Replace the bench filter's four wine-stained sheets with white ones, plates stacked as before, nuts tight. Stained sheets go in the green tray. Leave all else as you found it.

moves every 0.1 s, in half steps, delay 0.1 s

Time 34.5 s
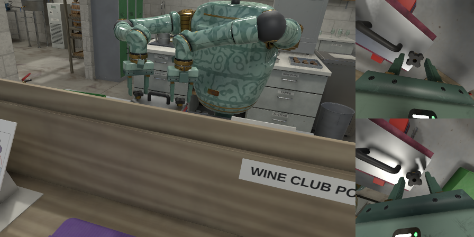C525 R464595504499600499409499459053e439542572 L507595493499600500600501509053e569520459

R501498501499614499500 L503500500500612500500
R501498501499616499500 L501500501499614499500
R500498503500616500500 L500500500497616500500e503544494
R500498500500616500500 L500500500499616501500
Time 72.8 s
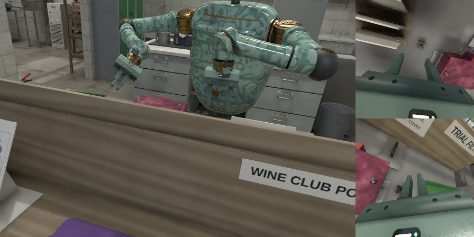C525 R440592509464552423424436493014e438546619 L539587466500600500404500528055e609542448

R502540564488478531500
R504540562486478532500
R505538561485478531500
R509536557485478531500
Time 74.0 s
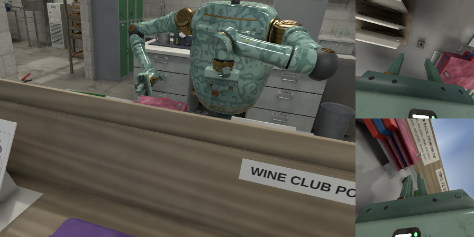C525 R466605530487507401485401495014e444555630 L539587466500600500404500528055e609542448

R577486483491486522500
R554490490494490514500
R527494497496494507500
R510498499
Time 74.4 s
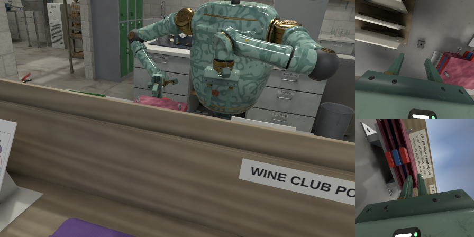C525 R480603527496500400500400500014e445561626 L539587466500600500404500528055e609542448

hold
hold
R498502486
R497502470501498501500
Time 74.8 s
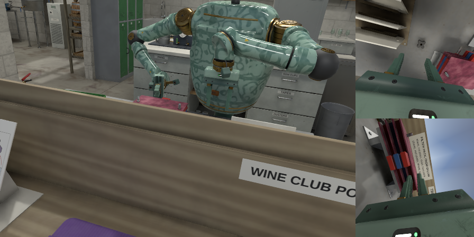C525 R481603527496500400500400500014e445561626 L539587466500600500404500528055e609542448

R497502465
R498502469499500501500
R498500474
R501498477
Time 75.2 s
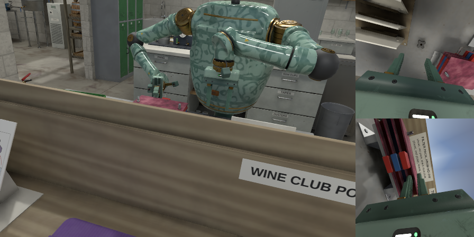C525 R480604520497499400501400501014e445564621 L539587466500600500404500528055e609542448

R500498486
hold
hold
R501500501500500500486
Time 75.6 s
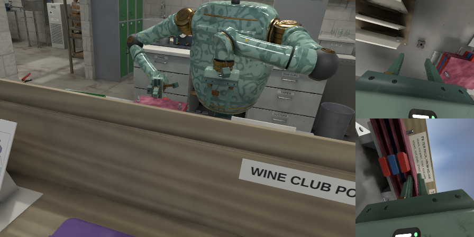C525 R480604517497499400501400501014e445565620 L539587466500600500404500528055e609542448

hold
R500500500
hold
hold
hold
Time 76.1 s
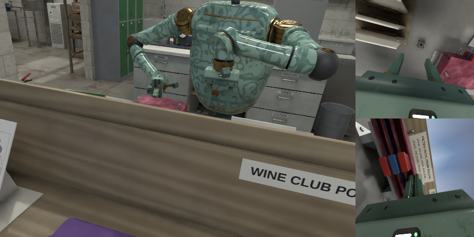C525 R480604517497500400501400500003e445565620 L539587466500600500404500528055e609542448

R501494501
R501480501
R501464501 L498500504
R501458501 L490500515499500501500
R499462501 L476502530496500501500
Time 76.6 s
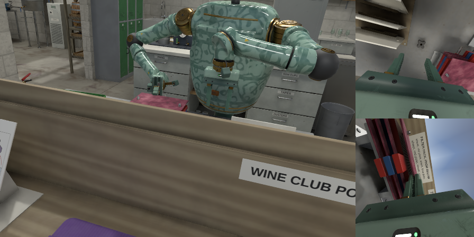C525 R480599517497500400501400500003e444562622 L539588466500600500404500528055e608542448

R484476504500504497500 L460502551494500503500
R466490505503512494500 L448504568493500501500
R445498508505520490500 L441504577491500503500
R427500513506528489500 L436506581491500503500
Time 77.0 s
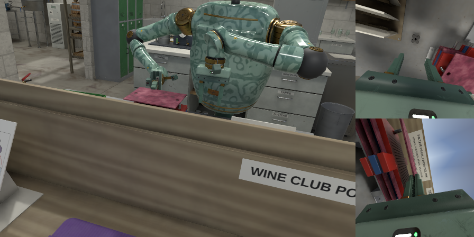C525 R475595518491502400498400498003e443559625 L530588478499600496404500528055e593540449

R417500517507532488500 L435504583491500503500e400496528
R413500518507534488500 L436506581493500504500
R412500517507534488500 L436506581493500504500
R410502518509534486500 L435506583491500503500
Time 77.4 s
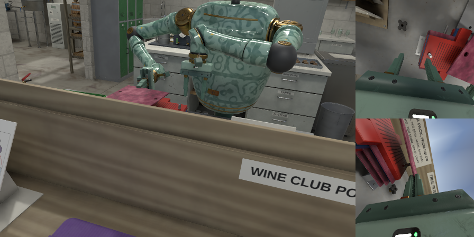C525 R458595521469509405488401495003e443554628 L517590495497599490404500528055e572539457

R412500520508534485500e494474505 L432504580491500503500
R413500521508534485500 L431506576493500504500
R413498518507532488500 L430510566496500504500e427510566
R413498518507532488500 L432510556e440516562
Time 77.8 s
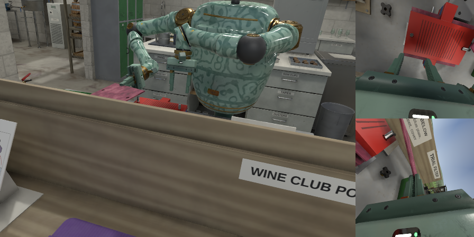C525 R439596526449519416476403493003e443549630 L502591512496599484404501528055e554538470

R414496520509534486500 L446508539e457516548
R416496521509534486500 L464506523
R417494520509534486500 L481504509
R417492520507532488500
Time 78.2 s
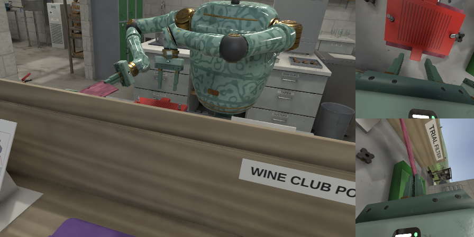C525 R420595530433530432465407494003e442546630 L492593519496599483404500527055e547540478

R417492520507532488500
R416492521509534486500
R419492521509534486500
R417490523507534488500
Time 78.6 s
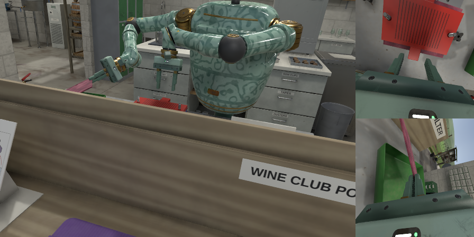C525 R403593535422541453454411499003e441545627 L492593519495599484404500528055e547540478

R417490523507532488500
R419490521509532486500
R424488522509532489500
R433490519507530490500
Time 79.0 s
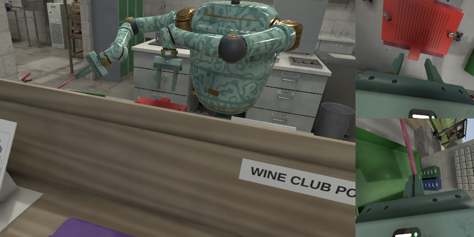C525 R385592539418552475445416505003e439546622 L492593519495599484404500528055e547540478

R449492515504522493500
R466494510503514494500
R483494505
hold
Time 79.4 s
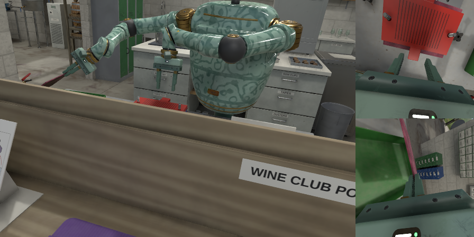C525 R375591542419557488442419511003e437546617 L492593519495599484404500528055e547540478

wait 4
R503498500
hold
hold
R503498500501500501500
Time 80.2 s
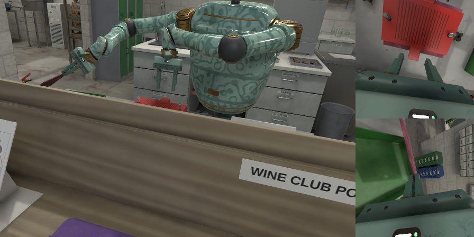C525 R375591542419557488442419511003e437546618 L492593519495599484404500528055e547540478

hold
R501508499 L500510497
R500522500 L499528496499502501500
R501542501 L500540494500502503500
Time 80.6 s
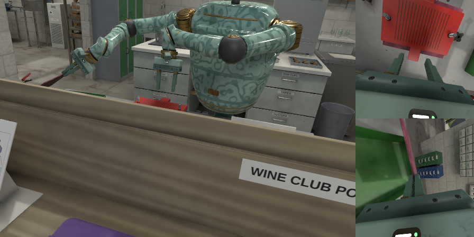C525 R375593542418557489442419510003e437547617 L492596519495598483404500528055e547542478

R501558501 L500544494
R503564500 L500542494
R501558501 L500536494
R503544500 L499524496500500500460
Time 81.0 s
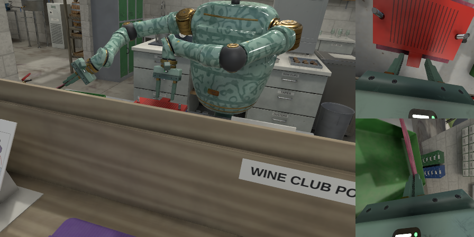C525 R376604542418557489442419510003e438550615 L491604518494598484404499528055e549548478

R503530500 L500510497500500500460
R501518501500500500540 L501502501500500500460
R500508500499500499540 L501500501500500500490
R500500500500500500540 L501500501501500501490
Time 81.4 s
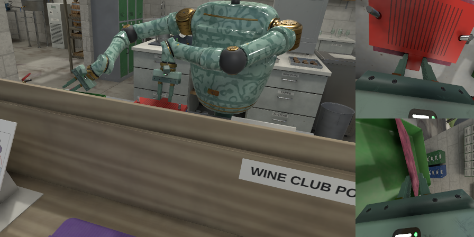C525 R375610542419557488442419510043e438553614 L491606517494598484404499528036e549550478

R501498501500500500540 L501500501500500500490
R503498500500500500540
R501498501500500500526
R500498500
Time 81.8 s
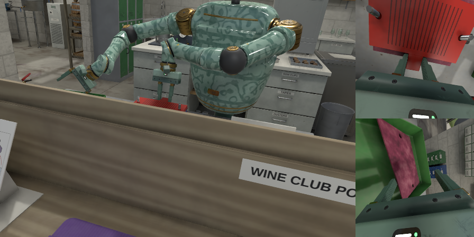C525 R376610542419557489442419510110e438553614 L491606517494598484404499528036e549550478

hold
L501492501
L501476501
L500456500
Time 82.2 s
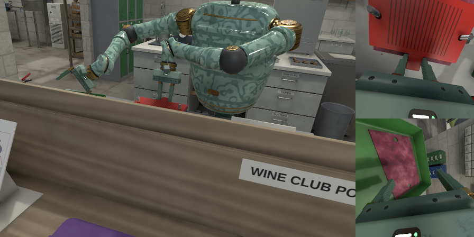C525 R375610542419557489442419510110e438553614 L491604517494599484404499528036e549549478

L500442500499500501500
L500442500
L501454499
L500470500
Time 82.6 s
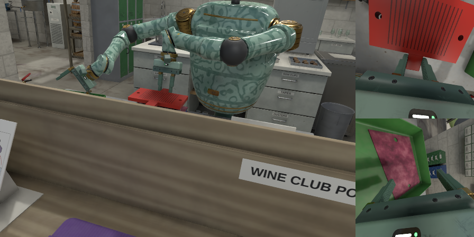C525 R375610542419557489442419510110e438553614 L491594517494599484404499528036e548540477

hold
hold
hold
R514482503 L505500479e512512489
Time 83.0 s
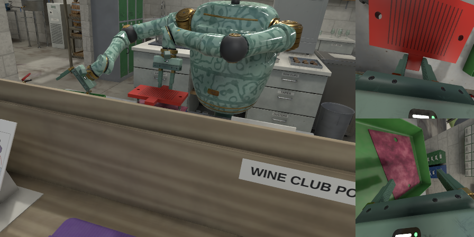C525 R375610542419557489442419510110e438553614 L491592517494599484404499528036e548539477

R530466502499500501460 L509500454e525514474
R551464499497490506460 L515502426
R565472496494478511460 L517504404
R577482497491468514460 L519504392497498500500
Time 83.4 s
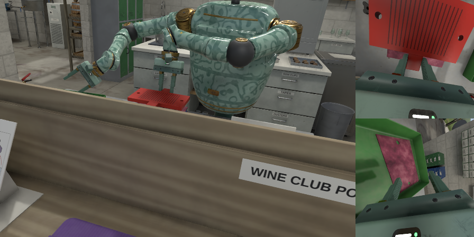C525 R385604542417553481445417508062e439550620 L493593503494599485404498528036e556543469

R582488494491464514460 L521504387
R584490493491464514481 L521506387
R585492491490464515500 L521506385497500500500
R582494491490464515500 L519504386
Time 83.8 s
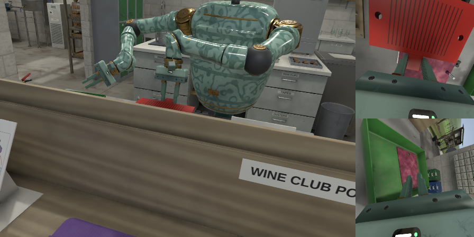C525 R402602540420543457453412500014e442547629 L497595479494599484404499528036e568546461

R582494491490462515500 L519508389
R580496491491464514500 L517530402496498498500
R580496491490464515500 L515558417
R580498488490464515500 L509586451e515562510
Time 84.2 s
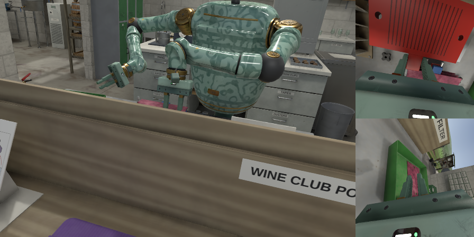C525 R419601538430531435463407495014e444546634 L500602458495599483404500528036e575551458

R578498490490464515500 L503602483499500501500
R580498491490464515500 L501604501
R581498493490462515500 L498588504
R582498491490462515500 L498564504
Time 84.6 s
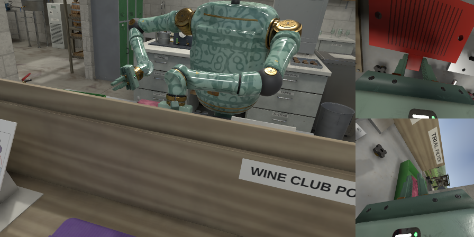C525 R435601536447519417476403493014e445547635 L501622455495599484404500528036e576564462

R581500493490464515500 L498544504
R580500491490464515500e499510493 L500528503
R582504489491464517500 L500522503500500500519
R591508483491464517500 L500510503
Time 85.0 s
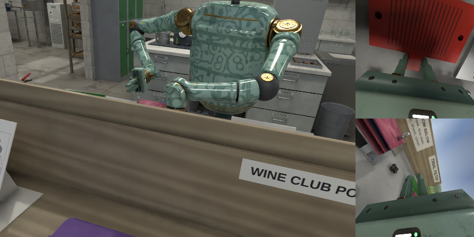C525 R452601534469509405488401495014e445549634 L501630455495599484404500528047e576567464

R600516481491466514500 L500504503
R603524478493468512500
R600526475494472511500 L501496501
R579524479494480508500 L501482504
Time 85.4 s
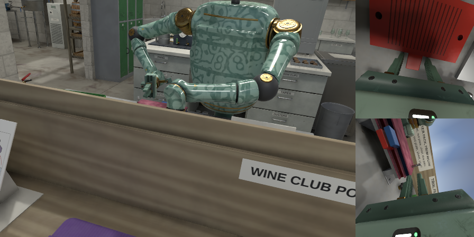C525 R473606529490502400499400499014e446560629 L501630456495599484404500528055e576567464

R551514485496486504500 L500462506
R524506494497492503500 L500434506501500499500
R508502500 L501414504504500499500
R501500501 L501402501506500497500
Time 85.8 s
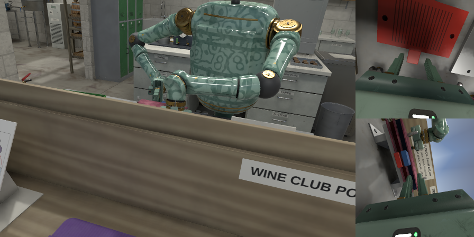C525 R480608527497499400501400501014e446564626 L501618457495599485404500528055e576562461

L504398499507500499500
L518398502509500497500
L537404507510500496500
L562424516510500496500
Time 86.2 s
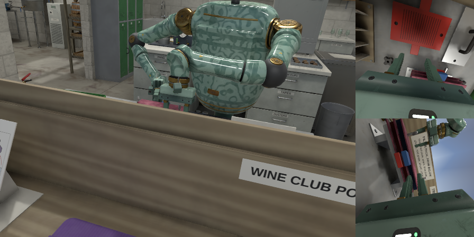C525 R480608527497499400501400501014e446564626 L505598457497599490404500528055e579550456

L584446523510498496500
L598468526510500496500
L601480526510500496500
L598488526509500497500
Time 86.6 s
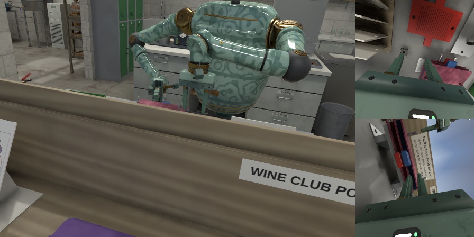C525 R480608527497499400501400501014e446564626 L521590461498600495404499528055e590545451

L588490524507500496500
L570492519507500496500
L545494513
L522496506
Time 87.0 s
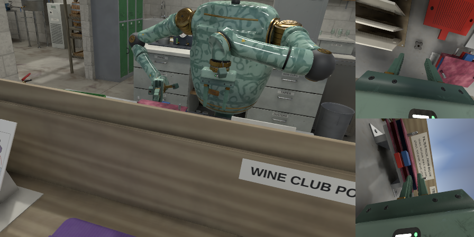C525 R480608527497499400501400501014e446564626 L538588466499600499404499528055e608542448

hold
hold
hold
R499500484501500501500 L501500501
R500500467
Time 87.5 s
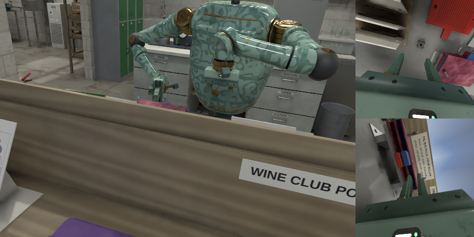C525 R480608527497499400501400501014e446564625 L539587466500600500404500528055e609542448

R500500462
R500500467501500499500e495508474
R499498473
R501498477
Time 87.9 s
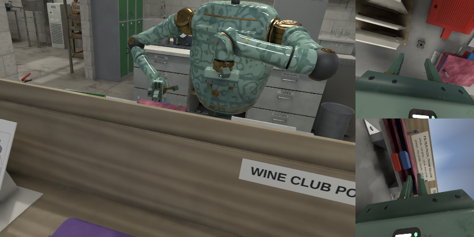C525 R480608520497500400501400500014e446566621 L539588466500600500404500528055e609542448

R500500486
hold
hold
R501498501500500500486
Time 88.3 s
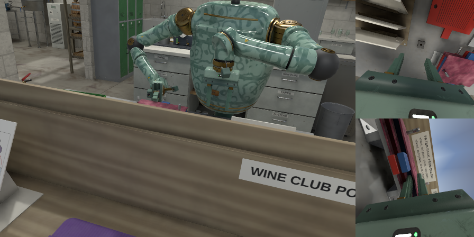C525 R480608517497500400501400500014e446567619 L539588466500600500404500528055e609542448

hold
hold
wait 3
R500496500
R500484500
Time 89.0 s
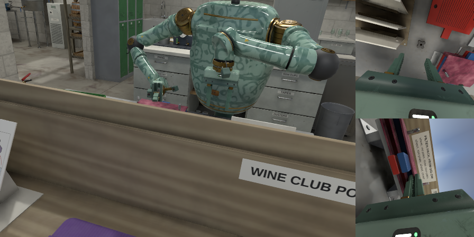C525 R480608517497500400501400500003e445567619 L539588466500600500404500528055e609542448

R500470500
R501454501
R501444501 L498500504
R501450501 L490500515
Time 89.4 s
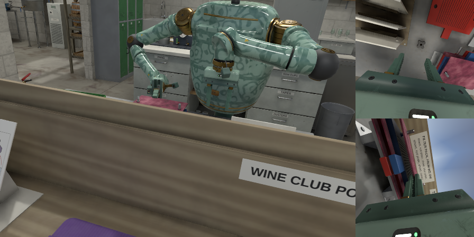C525 R480603517497501400501400499003e445565621 L539588466500600500404500528055e609542448

R499464501 L476500530497500500500
R486480502499504499500 L460502551494500503500
R467492506502512496500 L447504569491500503500
R446500510503520492500 L439506579491500503500
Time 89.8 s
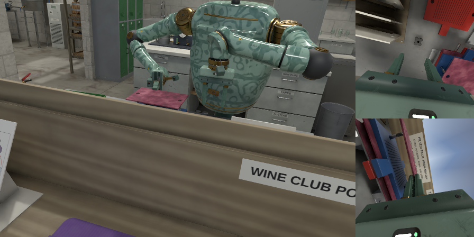C525 R478595517495501400500400499003e444560624 L533588474499600497404500528055e598541449

R427502513506528489500 L435506583491500503500e402498521
R416500516507532488500 L435506583491500503500e400498528
R415500517509534486500 L435504583491500503500e400494536
R413500518508534485500 L435504583493500504500
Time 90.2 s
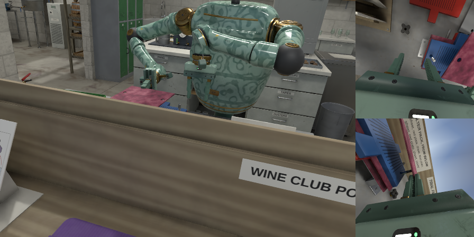C525 R462595520475507403491401495003e443556627 L520590491498600491404501528055e577540455

R413500518508534485500 L435506583491500505500
R413502518509532486500 L432512580491500505500
R413500518507534488500 L430518574491500503500
R414498520507534488500 L430524566e426520567
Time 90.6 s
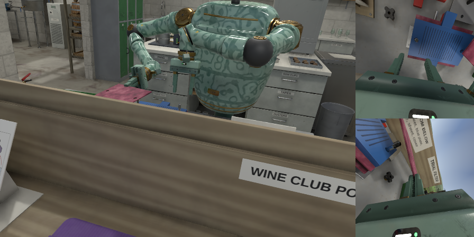C525 R444596524454517413479403492003e443552630 L506592508496599484404500528055e557538467

R416496521507534488500 L435526553
R414496520509534486500 L448526538
R417496520509532486500 L465518521
R417492520507532488500 L484510509
